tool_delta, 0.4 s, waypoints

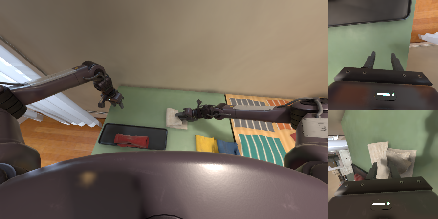R 103 693 339, -70 69 21, 69 72 -7, 34. L -302 615 378, 0 100 0, -96 0 27, 44. Base. Head 0 60. Camera 1508, 0 87 49, 100 0 0

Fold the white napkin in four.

R498491510 L500500500500500500500 B500500500 E500499
